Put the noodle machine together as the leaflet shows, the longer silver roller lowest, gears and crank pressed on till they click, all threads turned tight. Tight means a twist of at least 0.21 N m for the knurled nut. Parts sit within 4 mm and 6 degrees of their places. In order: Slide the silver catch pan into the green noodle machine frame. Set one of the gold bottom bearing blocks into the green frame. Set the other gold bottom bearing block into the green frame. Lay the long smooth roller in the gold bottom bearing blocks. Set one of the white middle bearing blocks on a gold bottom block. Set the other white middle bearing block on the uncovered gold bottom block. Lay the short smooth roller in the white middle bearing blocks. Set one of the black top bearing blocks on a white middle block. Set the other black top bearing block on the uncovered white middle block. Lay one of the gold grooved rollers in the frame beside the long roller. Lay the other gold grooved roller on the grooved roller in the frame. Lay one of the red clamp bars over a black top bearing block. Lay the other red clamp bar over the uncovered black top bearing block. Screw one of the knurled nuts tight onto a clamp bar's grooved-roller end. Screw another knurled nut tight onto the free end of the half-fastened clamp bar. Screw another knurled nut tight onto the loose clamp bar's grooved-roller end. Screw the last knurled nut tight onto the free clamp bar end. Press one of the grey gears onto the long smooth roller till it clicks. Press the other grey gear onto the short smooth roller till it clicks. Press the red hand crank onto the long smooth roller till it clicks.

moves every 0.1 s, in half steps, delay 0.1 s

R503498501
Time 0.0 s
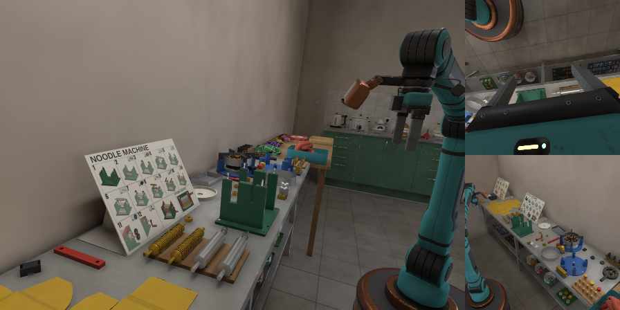C512 R611521419500600500469500405110

R502488504500498500500
R498474510500496500500
R487472530500488500500
R472484554500478500460
R455512584500460500460
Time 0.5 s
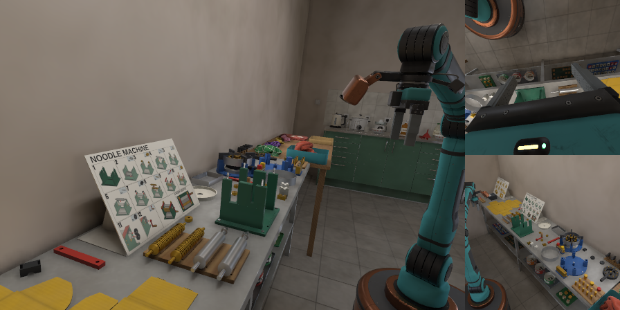C512 R609518423500600500475500403102

R441542606500440500460
R434568620500424500460
R432584625498412501468
R432592625499404503500
R432596625499400503500
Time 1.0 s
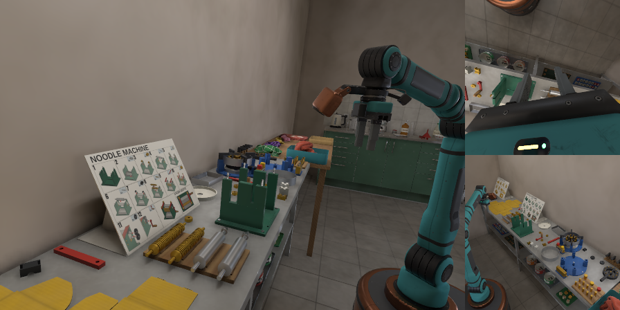C512 R595531446501600499527499404038

R429594624501400502500
R428592627501404502500
R428586627501412502500
R430576626501422502500
R439558611501440502500
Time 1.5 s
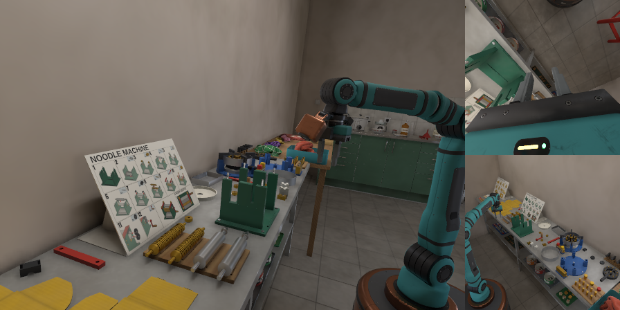C512 R580550471500600499581499441038

R451540590501462502500
R470522560501480502500
R486508533
hold
hold
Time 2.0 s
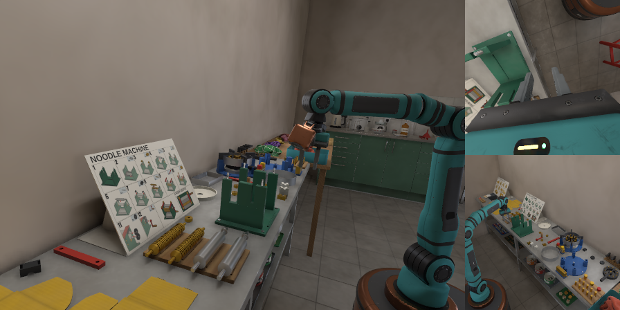C512 R573555484500600500590500456038

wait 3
R503494501
hold
R504494500
hold
hold
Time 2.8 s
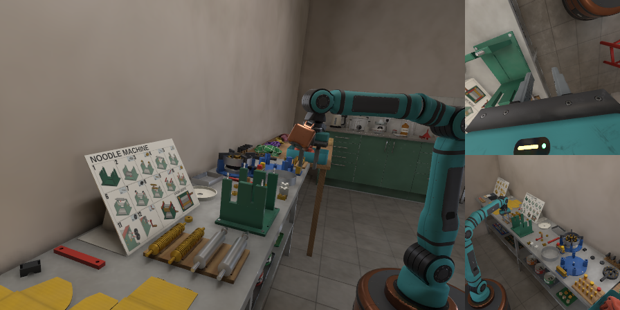C512 R573555484500600500590500456038

hold
hold
B503499500
B513495500
B525491500
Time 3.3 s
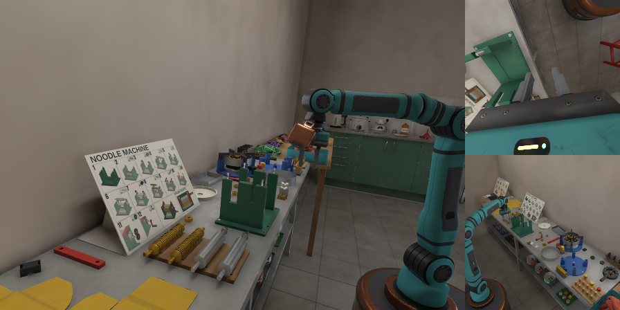C512 R572555484499600500590501456038

R498500505 B537486500
B547483500
B555480500
B559478500
B560478500
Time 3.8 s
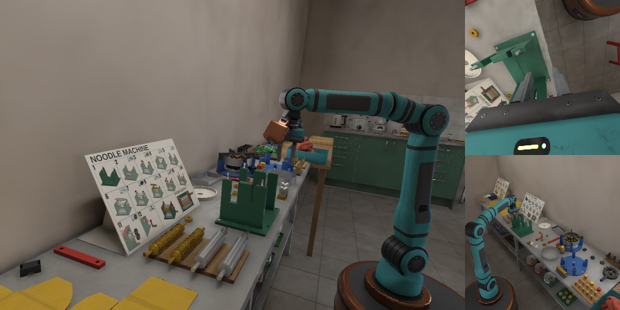C512 R549555502500600500590500456038

B558479500
B554480500
B547483500
B538486500
B526490499
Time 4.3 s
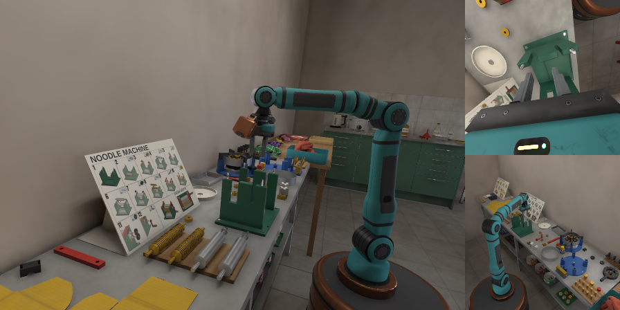C512 R527555519500600500590500456038

B514495500
hold
hold
hold
hold
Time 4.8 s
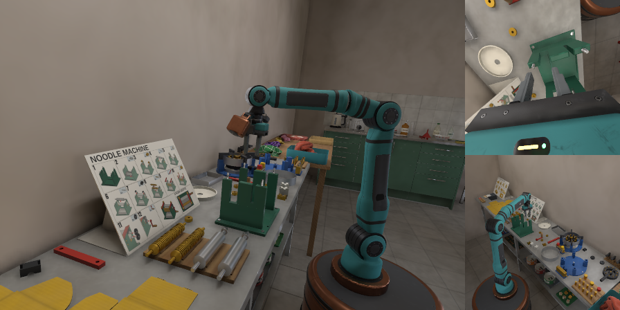C512 R524555521500600500590500456038

hold
hold
R500498504
R490502522
R477510546
R456524582
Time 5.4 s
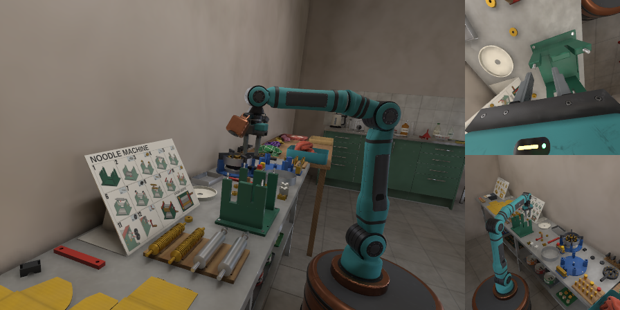C512 R523555523500600500590500456038

R438538614
R424552638
R419560647
R418566649
R418570649
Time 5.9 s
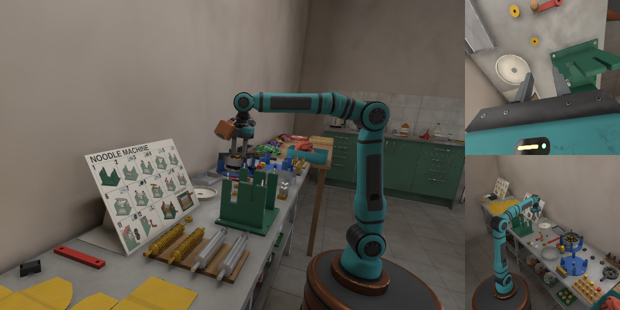C512 R509565547500600499590500456038

R418578647
R420584644
R426594632
R436602619
R452594588
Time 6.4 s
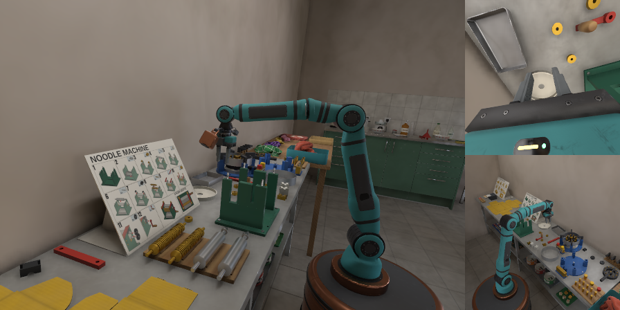C512 R492582576500600499590500456038

R470580555
R486554526
R496534511
hold
hold
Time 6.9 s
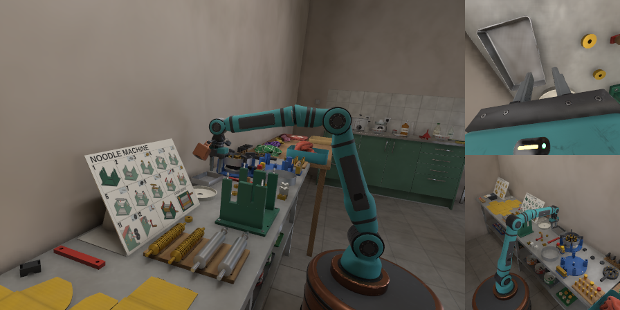C512 R487596585500600500590500456038

hold
hold
R500514500
R500532500
R500550500
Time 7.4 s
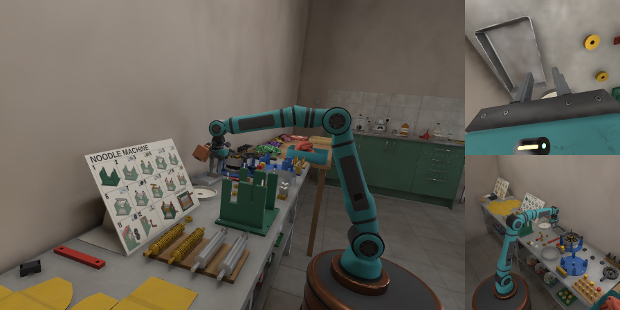C512 R486599585500600500590500456038

R500556500500502500500
R502550499
R502540499
R502524499500500500500
hold
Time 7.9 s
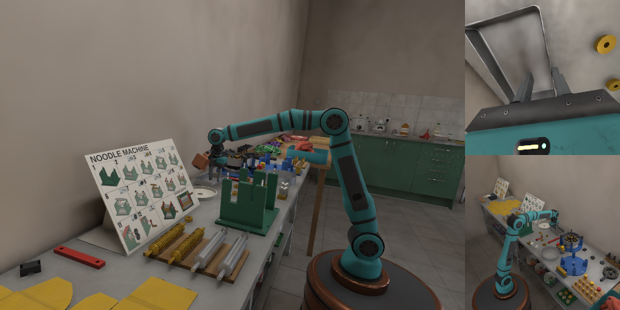C512 R486609585500600500589500455038

hold
R500500500500500500462
hold
hold
hold
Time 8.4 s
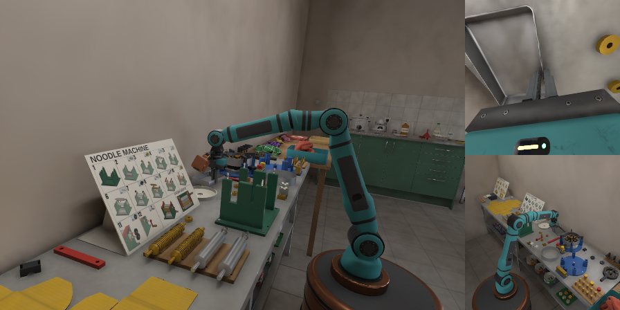C512 R486609585500600500589500455003

hold
hold
R502474499
R505448496
R510406484
R521372469501498502500
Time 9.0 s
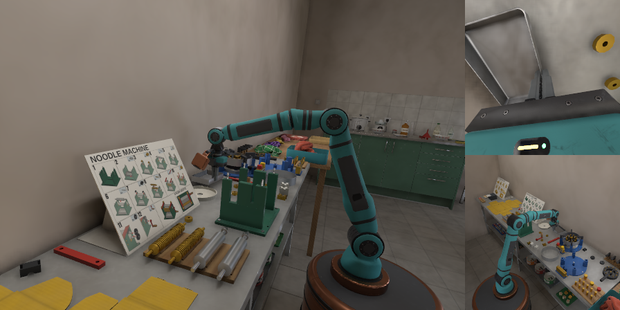C512 R487603585501600500589499455002

R532354446
R545354425
R555366404500498500500
R564380390500496500500
R569394376
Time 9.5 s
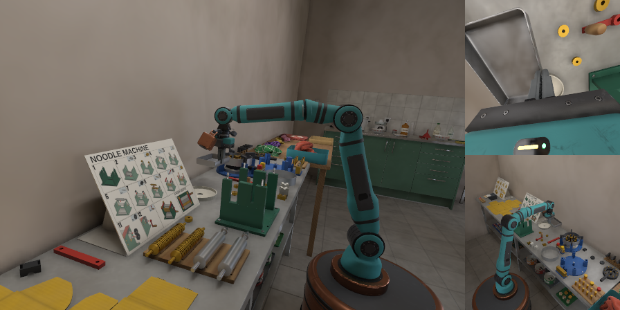C512 R495575569500600500590500456002

R575406369500496500500
R578418363
R581428360499496498500
R582438357
R583444354497496499500
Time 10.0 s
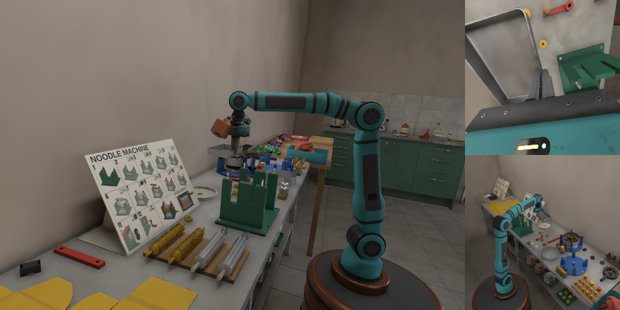C512 R511559541500600501591500459002

R584450352498496501500
R586454351498496501500
R587462348
R587472348500496500500
R587490348
